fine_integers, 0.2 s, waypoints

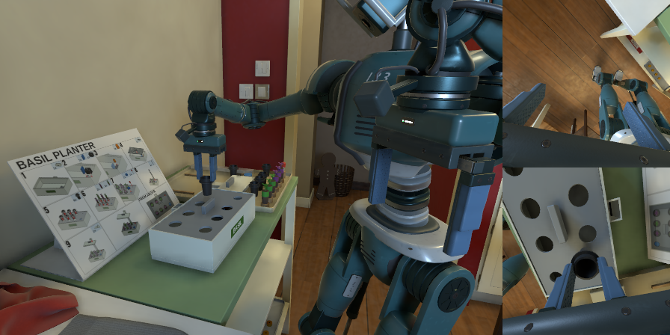R 423 -251 160, -1 0 -100, 83 -56 -1, 33. L 253 329 293, 0 -1 -100, 0 -100 1, 110. Base. Camera 507 589 447, -24 -92 -30, -97 25 0
42344,-25106,15978,-27672,-14727,92,3257,25277,32931,29275,31329,0,-31,11000,0,0,0

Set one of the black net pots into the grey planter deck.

45795,-21197,15978,-27711,-14742,-12,3005,25282,32948,29298,31319,2,-29,11000,4,0,0
